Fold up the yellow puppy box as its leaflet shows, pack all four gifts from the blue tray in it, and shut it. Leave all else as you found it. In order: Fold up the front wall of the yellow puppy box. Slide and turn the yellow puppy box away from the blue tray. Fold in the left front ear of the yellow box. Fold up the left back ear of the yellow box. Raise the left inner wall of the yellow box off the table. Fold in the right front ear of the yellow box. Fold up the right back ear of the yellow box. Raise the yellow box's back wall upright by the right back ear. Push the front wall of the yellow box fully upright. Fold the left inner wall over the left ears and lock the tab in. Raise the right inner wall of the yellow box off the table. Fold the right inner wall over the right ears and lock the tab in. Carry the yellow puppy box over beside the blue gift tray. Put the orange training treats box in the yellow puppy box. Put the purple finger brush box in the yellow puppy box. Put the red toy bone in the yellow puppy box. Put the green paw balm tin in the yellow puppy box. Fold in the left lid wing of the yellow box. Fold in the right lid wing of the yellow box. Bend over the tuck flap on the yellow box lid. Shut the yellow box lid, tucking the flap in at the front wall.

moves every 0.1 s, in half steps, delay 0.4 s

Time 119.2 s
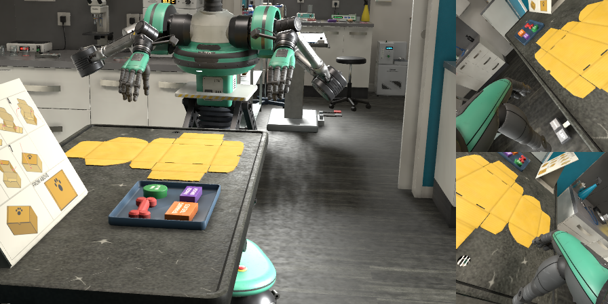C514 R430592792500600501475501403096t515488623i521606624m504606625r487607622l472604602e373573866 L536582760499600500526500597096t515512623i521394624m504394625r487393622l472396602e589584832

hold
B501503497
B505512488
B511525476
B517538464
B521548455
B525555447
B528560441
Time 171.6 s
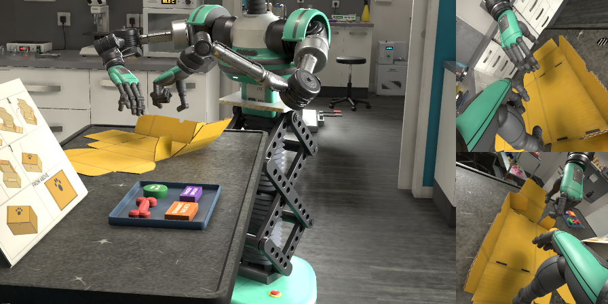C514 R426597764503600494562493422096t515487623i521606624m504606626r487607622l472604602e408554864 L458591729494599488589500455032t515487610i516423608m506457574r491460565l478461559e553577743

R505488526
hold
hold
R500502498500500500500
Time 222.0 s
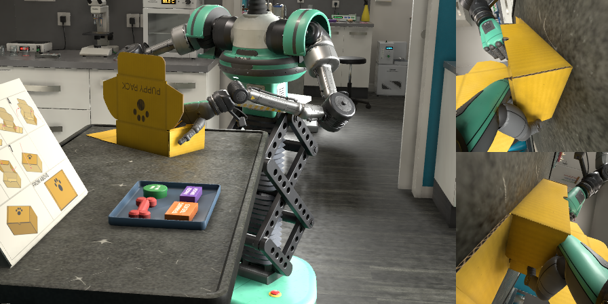C514 R425611751448544427581499442000t517536607i519550608m506545563r490543556l478542551e412572880 L464609718449561440576500435026t515473624i521431625m504433625r487433622l472431609e582596756

Li500502500
hold
hold
L504502498t500496500i500501500m500505500r500506500l500505500
L506504497
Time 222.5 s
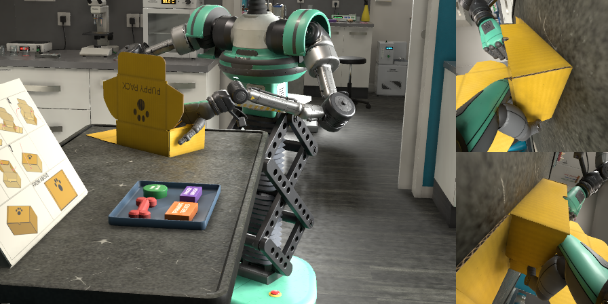C514 R425611751448545427581500441000t517536607i519550608m506545563r490543556l478542551e412572880 L464609718449561440576500435026t515473624i521431626m504433625r487432622l472431609e582596756

L506506497500498500500t500496500m500505500r500505500l500505500
L502506498t500496501m500500499
Lt500499499i500503499m500501499r500502500l501503500
L500504500t501492497i500507498m500504498
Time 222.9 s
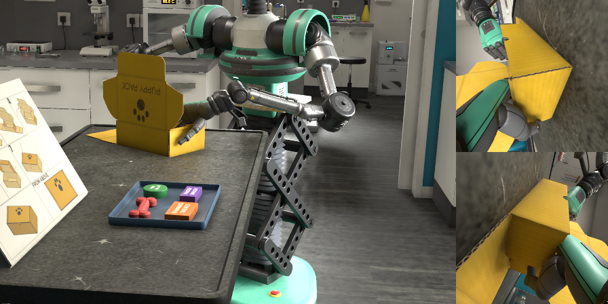C514 R424611751448544427581499441000t517536607i519550608m506545563r490543556l478542551e412572880 L464609718449561440576500435025t515473624i521432626m504434625r487434622l472432609e582596756

Lt501488496i500509498m500505499l500501500
Lt502483494i500511497m500506498
Lt502482493i500510497m500505498
R498508498 Lt503482493i500508498m500506498r500501500
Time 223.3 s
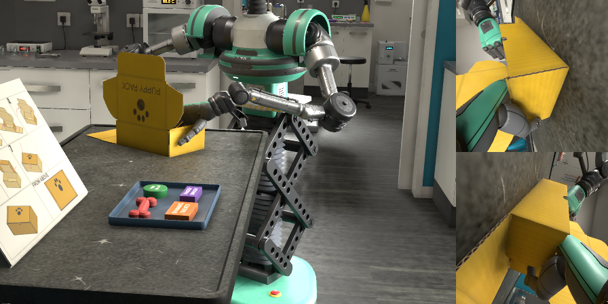C514 R425611751448544427581499441000t517536607i519550608m506545563r490543556l478542551e412572880 L464610718449561440577500436018t515467624i521433625m504436625r487439622l472438609e583596756

L498500502m500506498r500503500l500502500
L498504502498502502500t503483493i499506498l500503500
L498510502495502507500t503482493i499507498m501506499r501504498l500503500
L498516504493502507500r501505498
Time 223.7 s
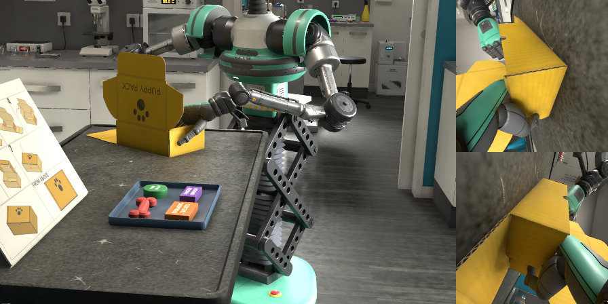C514 R425611751448544427581500441000t517536607i519550608m506545563r490543556l478542551e412572880 L465610717450561439577500436005t515461622i521441623m504441624r487440622l472438609e583596756

L500522502493502507500t503481492r501504499
L500528502491502507500t503480492r500502499
L500532502489502509500i500508497r500503499
Lm500505497
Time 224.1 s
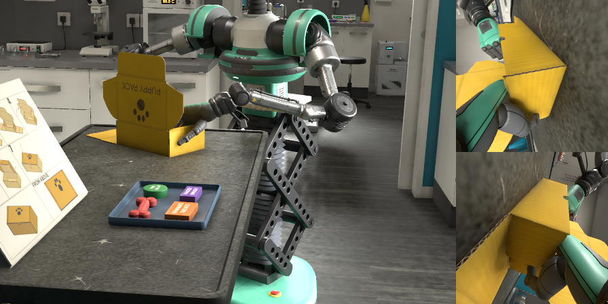C514 R425611751447544427581500441000t517536607i519550608m506545563r490543556l478542551e412572880 L465610718448559438577501436004t515462622i520442624m504442625r488442622l472441609e584596757

L500532502
hold
Lt503480492
hold
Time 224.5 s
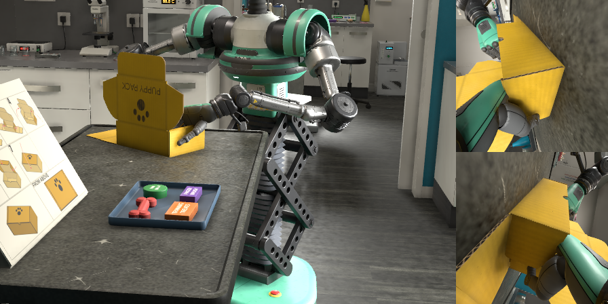C514 R424611751447544427581500441000t517536607i519550608m506545563r490543556l478542551e412572880 L465610718448557437578501437005t515462623i521443624m505442625r487442622l472442609e584597758

hold
L500534502487504510500
L500536502483504512500
L500540504482504514500
L500542504480506515500r500504498
L500542504482506514500
hold
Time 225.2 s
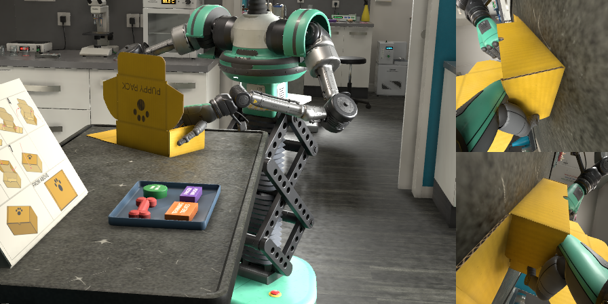C514 R424611751448544427581500441000t517536607i519550608m506545563r490543556l478542551e412572880 L465610718448557436578501437005t515462623i521443624m504442625r487442622l472442609e585597758

Lr501503499
hold
L502544504
hold
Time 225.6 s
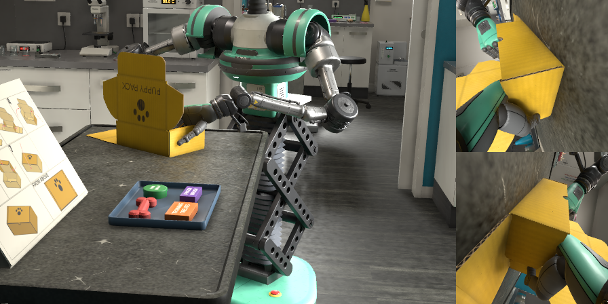C514 R424611751448544427581499441000t517536607i519550608m506545563r490543556l478542551e412572880 L465610718447555435578501437005t516462623i521443624m504443624r487443622l472442609e585597758

hold
L502542504t501490496i500504499m500503499r500502499
Lt500501500i500501500m500501500r500501500
Li500499500m500499500r500499500l500499500
R500506496500500500500 Lt500501500i500498500m500498500r500498500l500498500
Lt500501500i500497500m500497500r500497500l500497500
Lt500501500i500497500m500497500r500496500l500497500
Li500499500
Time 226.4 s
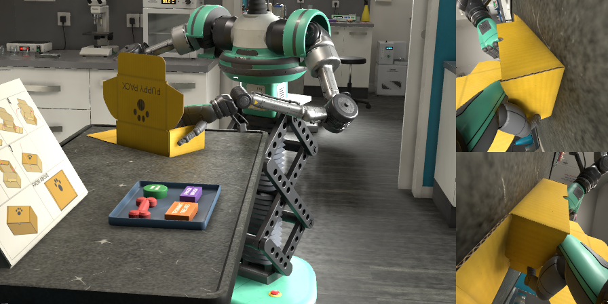C514 R424611751448544427581499441000t517536607i519550608m506545563r490543556l478542551e412572880 L464610718447555436578501437008t516465623i521442624m504442625r488442622l472442609e585597758

Li500501500r500499500
Lt500501499l500499500
hold
hold
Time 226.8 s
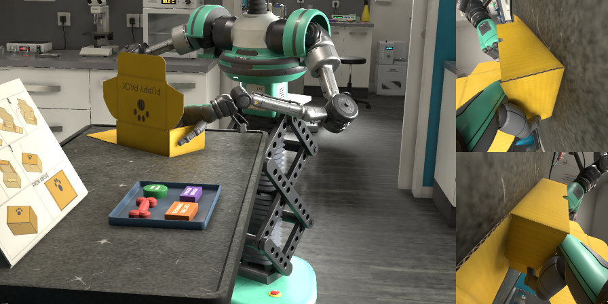C514 R424611751448544427581499441000t517536607i519550608m506545563r490543556l478542551e412572880 L464610718446554435577501437012t516467623i521440624m504439625r488438622l472438609e585597758

L502536500485504510500t500501500i500499500m500499500r500498500l500498500
L502532500487504508500t499502501i500497500m500498500r500497500l501496500
L500526500489504507500i500496501
L500524500491502507500t499502501
L500522500i500498501m500499501
L502522500489502507500
hold
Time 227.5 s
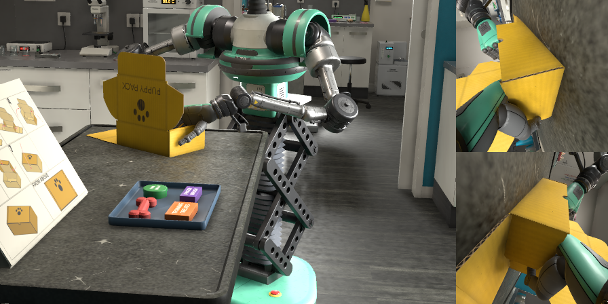C514 R424611751448544427581499441000t517536607i519550608m506545563r490543556l478542551e412572880 L464610718447555436577501436015t516468623i521440624m504438625r488436622l472435609e585597758

hold
L502522500
L502520500493502505500
L502516500
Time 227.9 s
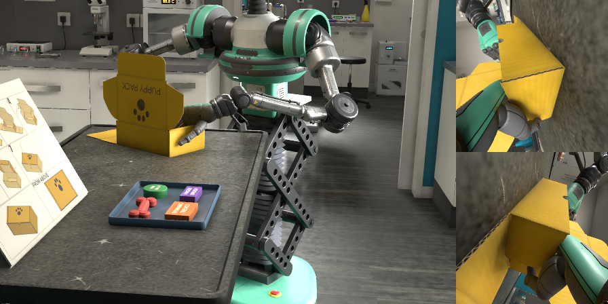C514 R424611751448544427581499441000t517536607i519550608m506545563r490543556l478542551e412572880 L464610718446555436577501436019t515470624i521436625m504436625r488435622l473433609e585597758

L502514500
L502514500493500505500
hold
hold
L500512500
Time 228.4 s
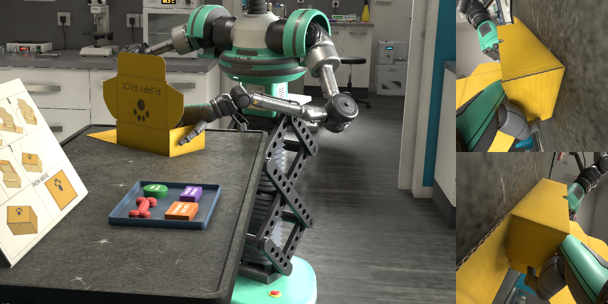C514 R424611751448544427581499441000t517536607i519550608m506545563r490543556l478542551e412572880 L464610718446555436576501436020t515470624i521436625m504436626r488435622l473433609e585597758

L500510500496502502500
L502508500
L502506498496500502500
hold
hold
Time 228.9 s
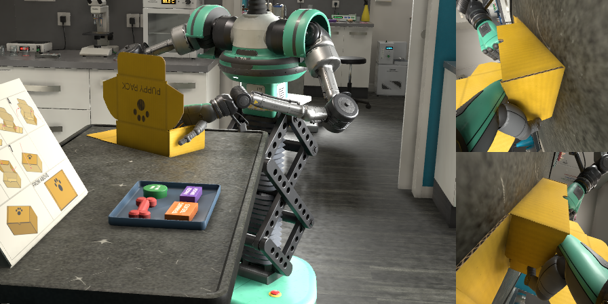C514 R425611751448544427581499441000t517536607i519550608m506545563r490543556l478542551e412572880 L464610718446555436577501436020t515470624i521436625m504436626r488435622l473433609e585597758

L500506500t500498501i500503500m500503500r500503500l500503500
L500504500t500498500i500501500m500501500r500504500
L500502500498500500500t500492498i500504499m500503499
L500498498t500499500i500501500m500501500l500501500
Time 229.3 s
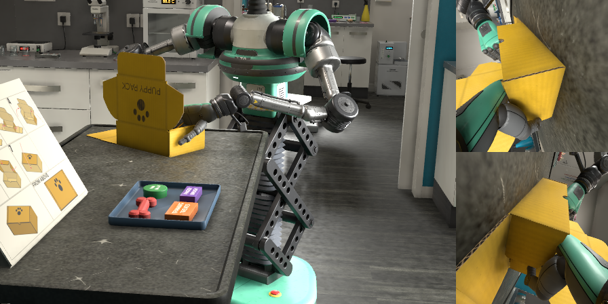C514 R425611751448544427581499441000t517536607i519550608m506545563r490543556l478542551e412572880 L464609718446555436577501436020t515470624i521436625m504436626r488435622l473433609e585597758

Lt500494498i500503499m500502499r500505500l500505500
L500500500t501488497i499505499m500503499
Lt501484495i499508498m500504499
Lm500503499
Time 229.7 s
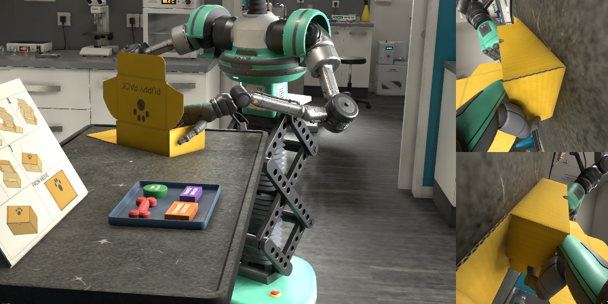C514 R425611751448544427581499441000t517536607i519550608m506545563r490543556l478542551e412572880 L464609718446555436577500436013t515467624i521439625m504438625r488439622l473436609e585597758

Li500506498m500502499r500502500l500502500
Lt500491497i500503499m500501500
L498500502500502502500t500493498i500501499m500500501
Lt500496499i500499500m500499501
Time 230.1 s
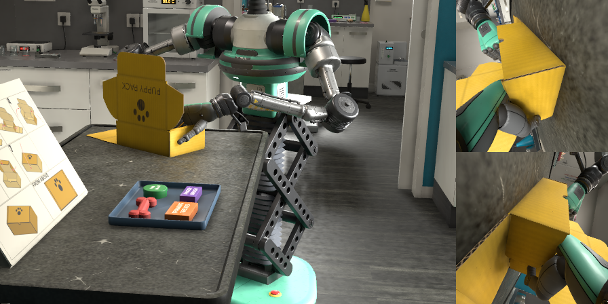C514 R425611751448544427581499441000t517536607i519550608m506545563r490543556l478542551e412572880 L465609718447555435577500436007t516464623i521443624m504442624r488443622l473441609e585597758

L498502500t500497500i500498501m500498501
L500504500t499498499
L500506500t500498500i500501500m500500499r500500499
Lt500499500i500502499m500501500r500499500
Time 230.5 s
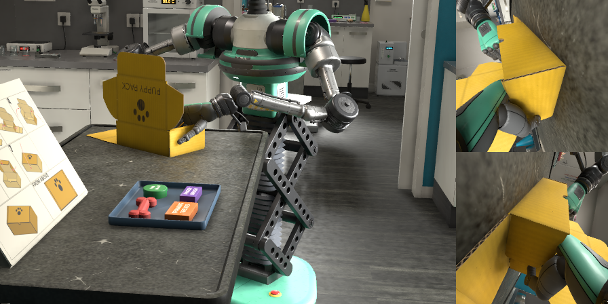C514 R425611751448544427581499441000t517536607i519550608m506545563r490543556l478542551e412572880 L464609718446555436577500436008t516465624i521443624m504442625r488444622l472443609e585597758

Lt500500499i500501499m500500499l500499500
Lt501500499i500499499m500498500r500498500l500497500
Lt501501499r500497500
Li500499500r500498500
hold
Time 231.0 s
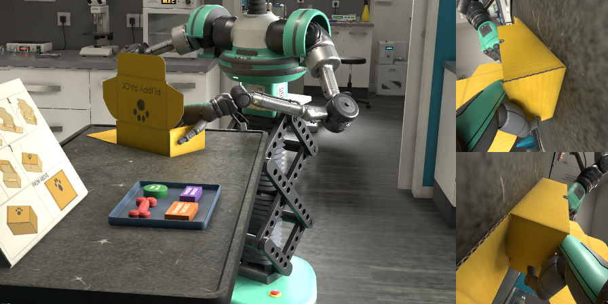C514 R425611751448544427581499441000t517536607i519550608m506545563r490543556l478542551e412572880 L464609718446555436577501436011t515468625i521441625m504442625r488444622l472443609e585597758

hold
Li500501499
hold
Li500502499
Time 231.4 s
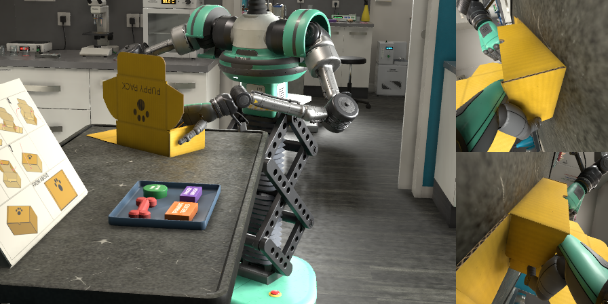C514 R425611751448544427581499441000t517536607i519550608m506545563r490543556l478542551e412572880 L464609718446555436576501435015t516469624i521438625m504440624r488441622l472440609e585597758

Lt500499500
hold
L500506498
L500512498496500502500i500503500
L502516498492500503500
L504516498490500499500
L505516495489500493500
L505516493489500491500t500498500
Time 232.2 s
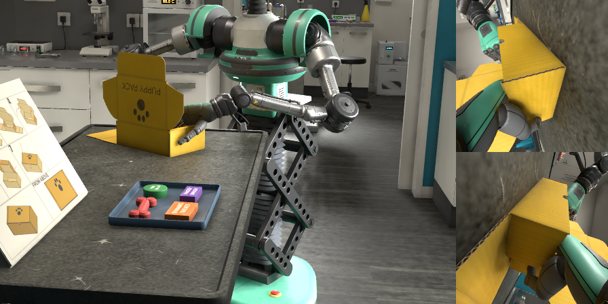C514 R425611751448544427581499441000t517536607i519550608m506545563r490543556l478542551e412572880 L464609718445554436576501435015t516469624i521439624m504440624r488441622l472440609e585597758

L505514493489500493500t500499500
L505514493487500495500
L507512493487502495500t500501500i500502499
L507512491489502493500
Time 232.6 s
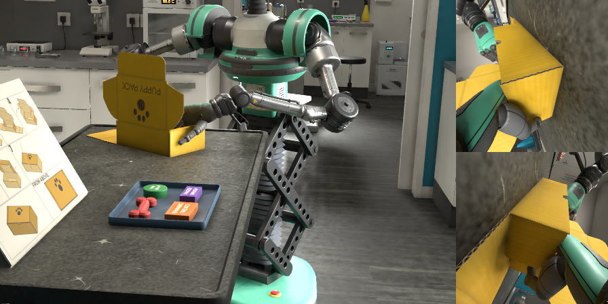C514 R424611751448544427581499441000t517536607i519550608m506545563r490543556l478542551e412572880 L464610718448554434576495436014t516468624i521440625m504440624r488441622l472440609e585596757

L507512491489500493500
L507512491489500495500i500504499
Li500505498e503506508
L507512491494500499500i500506498
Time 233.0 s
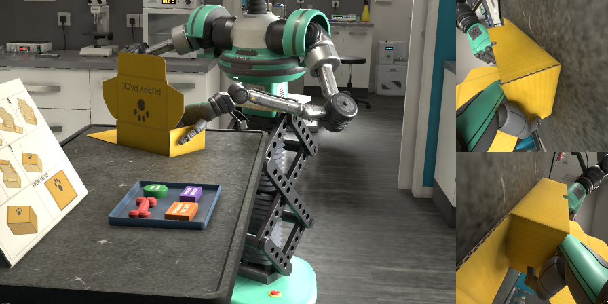C514 R424611751448544427581499441000t517536607i519550608m506545563r490543556l478542551e412572880 L465610718450553431576488436015t516469624i521437625m504439625r488441622l472440609e584596757

Li500507498
hold
Li500508498
Li500509498
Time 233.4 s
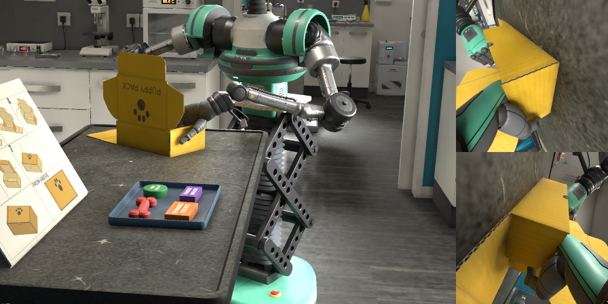C514 R424611751448544427581499441000t517536607i519550608m506545563r490543556l478542551e412572880 L465610718452553430575484436016t516469624i521436625m504439625r488441622l472440609e583596757

L505512491494502499500
L507512491494502497500i500510497
L507512489491500495500
L509512489491498495500i500510497
L509512489491500495500i500511497
L509512489491500495500
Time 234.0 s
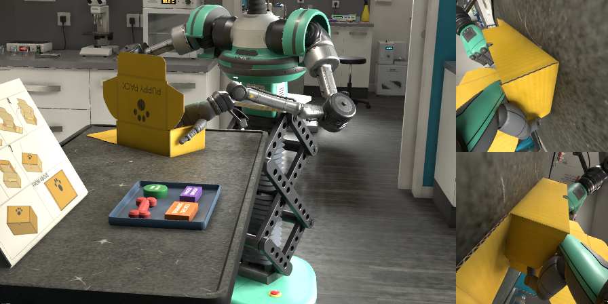C514 R424611751448544427581499441000t517536607i519550608m506545563r490543556l478542551e412572880 L465610718452552429575482436016t516469624i521437625m504439625r488441622l472440609e583596756

L509512489
L509512489494498497500i499512496
Li499513496
hold
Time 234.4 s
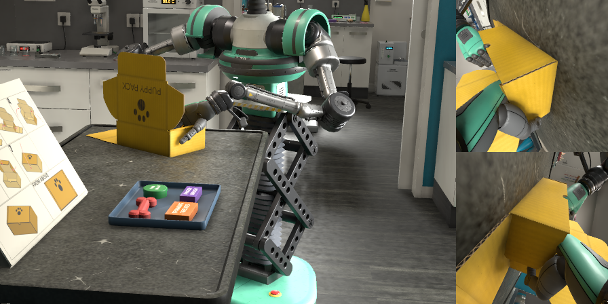C514 R424611751448544427581499441000t517536607i519550608m506545563r490543556l478542551e412572880 L465610718454551428574478436016t516469624i521437625m504439625r488441622l472440609e582596756

hold
Li501513496
hold
L507512489496500498500i500513495
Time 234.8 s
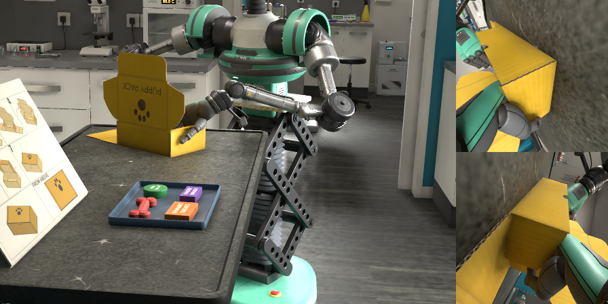C514 R424611751448544427581499441000t517536607i519550608m506545563r490543556l478542551e412572880 L466610718455551427574475437015t516469624i520438625m504439625r488441622l472440609e582596756

L507514489494500497500
L507514489
L507514489493498495500
L509514489493498495500
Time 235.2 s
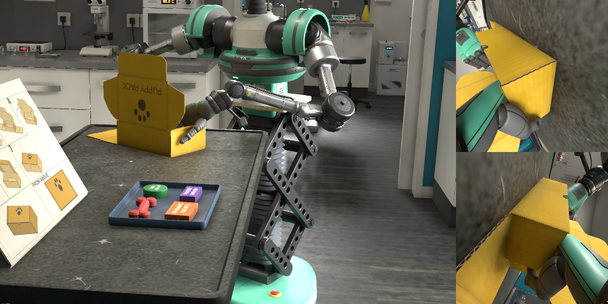C514 R424611751448544427581499441000t517536607i519550608m506545563r490543556l478542551e412572880 L465610718455551427574475437015t516469624i521439625m504439625r488441622l472440609e582596756

hold
Li501511496
L509512489496500498500
Li500510496
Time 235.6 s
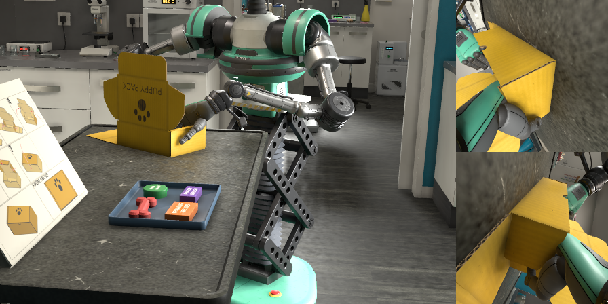C514 R424611751448544427581499441000t517536607i519550608m506545563r490543556l478542551e412572880 L465610718455551426573473437014t516469624i520440624m504439625r488441622l472440609e582596756

hold
L509514489i500509497
L509516489496498500500i500509497
L509518491t500499500
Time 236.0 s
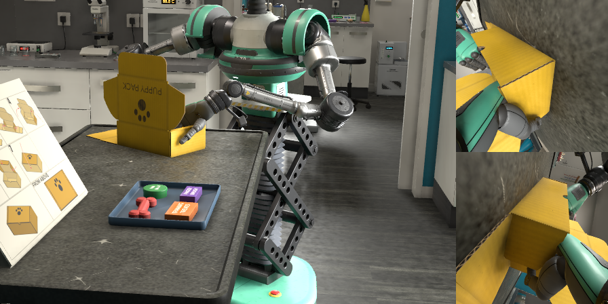C514 R424611751448544427581499441000t517536607i519550608m506545563r490543556l478542551e412572880 L465610718456550425573471438014t516469624i521441624m504439625r488441622l472440609e581596756

L509522491496500502500
L507524491496500502500
L509526491494500503500i500508497
L509530491i500507498
hold
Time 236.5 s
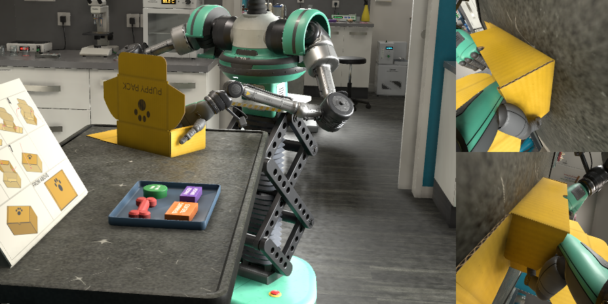C514 R424611751448544427581499441000t517536607i519550608m506545563r490543556l478542551e412572880 L465610718456549425573471438014t516469624i521441624m504439625r488441622l472440609e582596756

Li499506498
L509528489492500503500
hold
Li500505498
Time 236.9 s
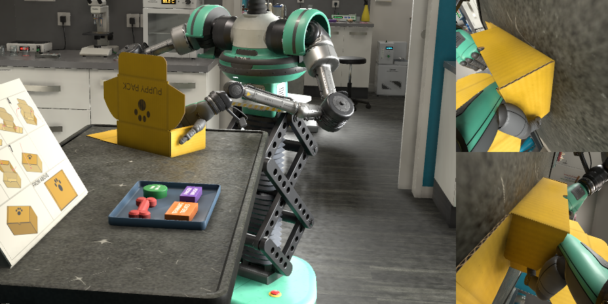C514 R424611751448544427581499441000t517536607i519550608m506545563r490543556l478542551e412572879 L465610718455549425573472438013t515468624i521441624m504439625r488441622l472440609e582596756

L507524491492500503500t500501501i501497502m500504501r500506500l500506500
L507518491494500503500i501495502
L505514491494500503500m500504500r500506499l500506500
Lm500505500r500504499
Lt500491498i500505499m500502499r500499500l500498500
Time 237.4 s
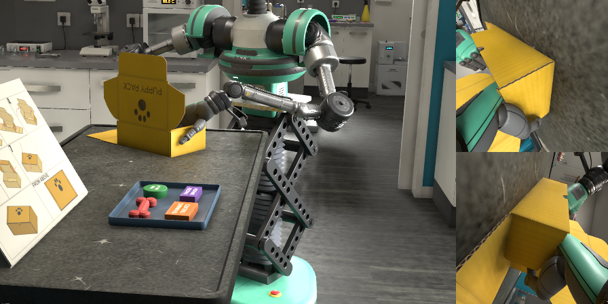C514 R425611751448544427581499441000t517536607i519550608m506545563r490543556l478542551e412572880 L465610718456550425573472438013t515468624i520441624m504439625r488441622l472440609e581596756

Lt502476492i499513496m500506497
Lt504466485i499519493m500510494
Lt504469485i499520492m500512494
Lt504470485i499519492m501512494r500501500l500501500
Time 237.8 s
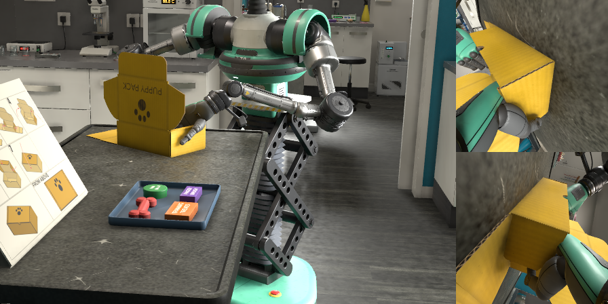C514 R425611751448544427581499441000t517536607i519550608m506545563r490543556l478542551e412572880 L465611718457551425573471438015t515470625i521436626m504443626r487448621l472447610e581596756

hold
hold
hold
L503520494
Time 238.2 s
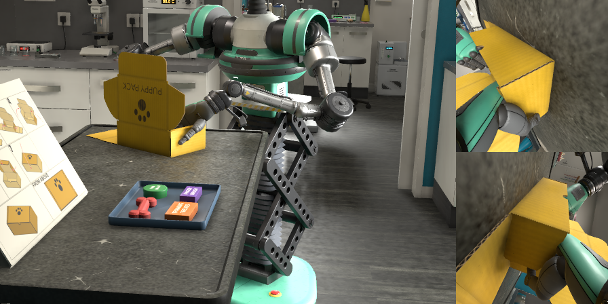C514 R425611751448544427581499441000t517536607i519550608m506545563r490543556l478542551e412572880 L466610718458550425573471439004t516462623i521441625m503445625r487446622l472444610e581596756

L504524496493502507500
L504528496491502507500t504469483m500510495
L504532496
L502534496489504507500
L502536496
hold
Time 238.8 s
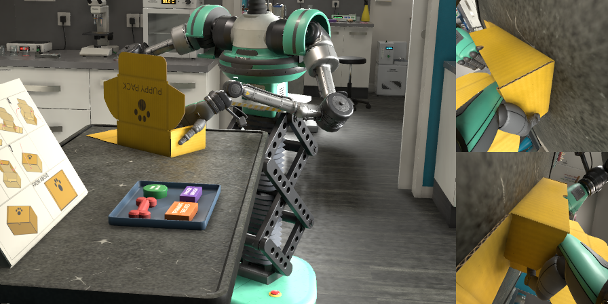C514 R425611751448544427581499441000t517536607i519550608m506545563r490543556l478542551e412572880 L465610718457550425574471439004t516462623i520441625m505445625r487447622l472445610e581596756

hold
L505532493498504516500
L505528493507504525500
L505526493510504531500
L504528496508506531500
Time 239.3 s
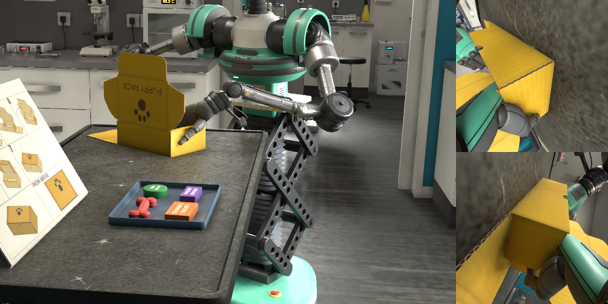C514 R425611751448544427581499441000t517536607i519550608m506545563r490543556l478542551e412572880 L465611718457550425574471439004t516462623i520441625m504445625r487447622l472445610e581596756

L502528496508508531500i500515493r501504498
R495508495 L500530498508510531500t503475490i500511496m500507497r501504498
L500532498503510526500t501490497i500503499m500502499r500501499
Lt500499500i500498501m500499500r499500500l500499500
